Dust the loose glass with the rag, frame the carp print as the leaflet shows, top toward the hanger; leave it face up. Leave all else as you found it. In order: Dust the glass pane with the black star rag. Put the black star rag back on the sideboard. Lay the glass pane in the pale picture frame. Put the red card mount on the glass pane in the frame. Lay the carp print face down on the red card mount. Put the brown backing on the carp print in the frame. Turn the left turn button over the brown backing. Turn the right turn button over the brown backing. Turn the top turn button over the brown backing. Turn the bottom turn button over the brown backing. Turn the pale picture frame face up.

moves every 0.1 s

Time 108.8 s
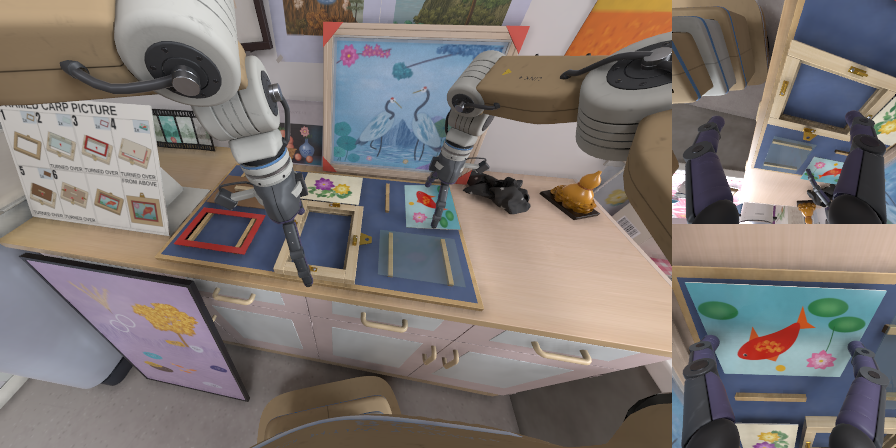C547 R567607366496600501482500402126t500417641i500583641e581524312 L487582313517599503482500598126t500580643i500421644e429506281 E490547

R507500498i500498501
R504499498
R501496497
R500492497i500497501
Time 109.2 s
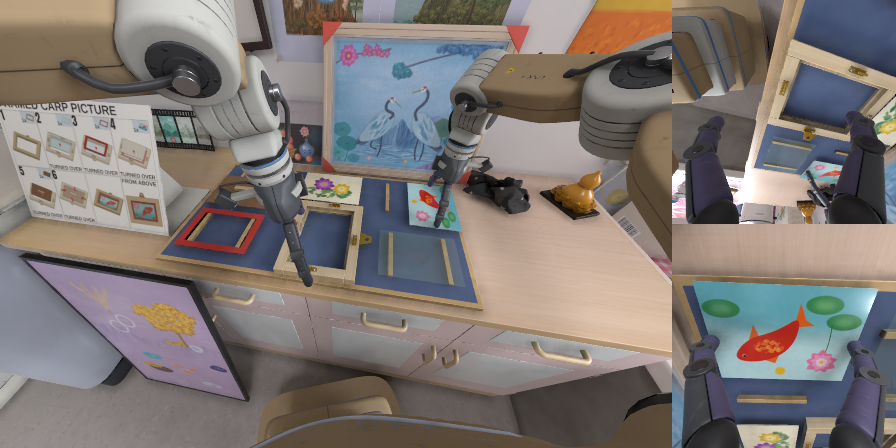C547 R568606366496600501482500402126t500417642i500582642e581524312 L487582313517599503482500598126t500580643i500421644e429506281 E490547

R500493497i500498501
Ri500501500
hold
hold
R499483495t500501501i500498501 L479498501
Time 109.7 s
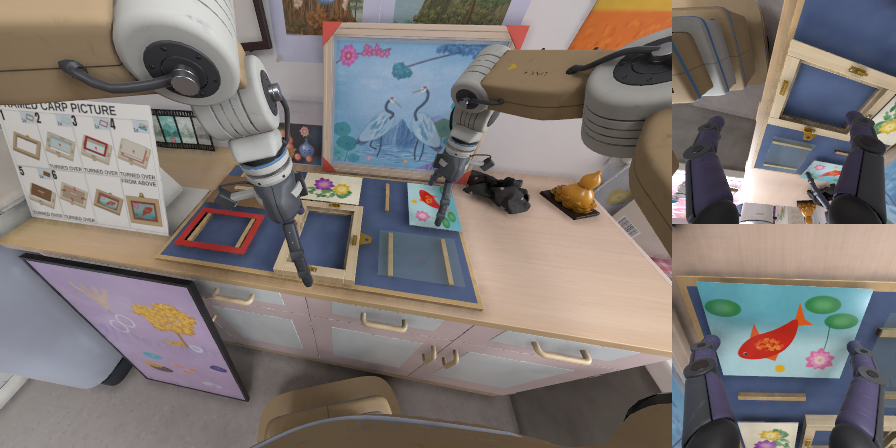C547 R568605366497600501482500402126t500418642i500582642e581523311 L487582313517599503482500598126t500580643i500421644e429506281 E490547

R498471490500500501500t500505502i500492503 L460496504
R494474473501498506500t500502500i500497501 L450495506e465494490
R491486457501497510500t500501500e559487477 L451496506e469491487
R492492449501496513500t500499500 L454495506e472493487
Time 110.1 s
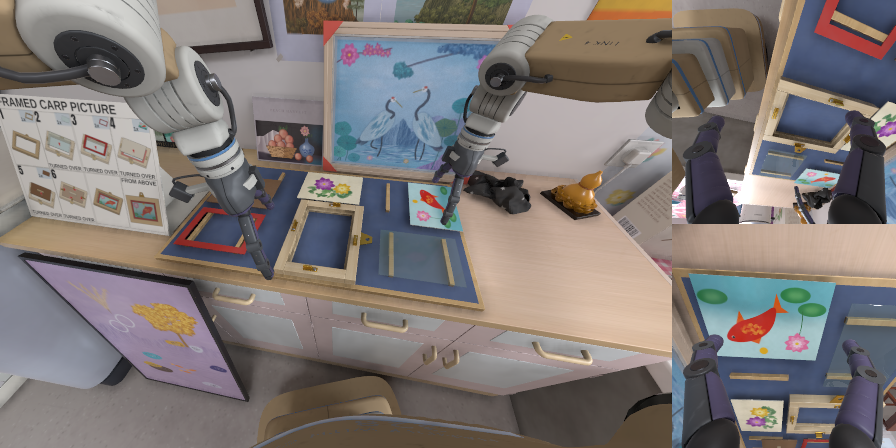C547 R567596356489599502484500401126t500421643i500578644e596516305 L469580315517598503482500598126t500580643i500421644e415504277 E490547

R490495446501496514500t500499500 L452495506
R488497445501495514500i500501500 L450496507
R488497446501495514500 L451496506
R489497449500496514500 L455496506501501501500
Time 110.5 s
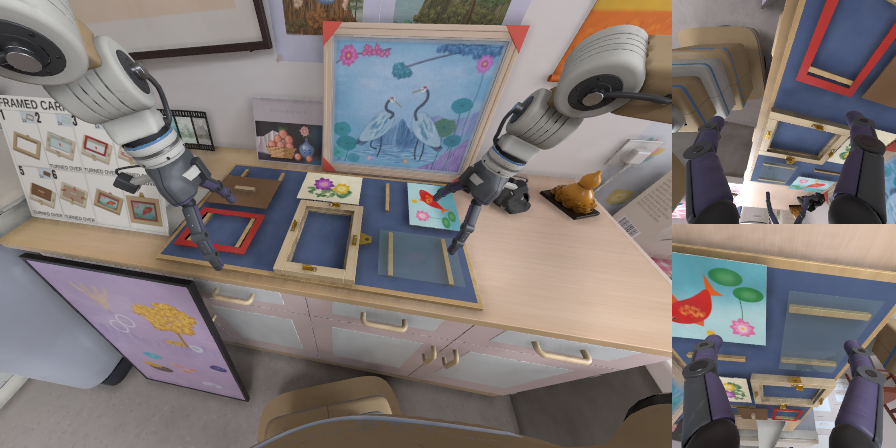C547 R562595335471596504491501400126t500420643i500579643e619520292 L448579318518598503482500598126t500580643i500421644e403503272 E490547

R491498454500496513500 L460496505
R494499468499497509500 L472497503
R496499482 L485499501
R498499492499500502500 L494499500
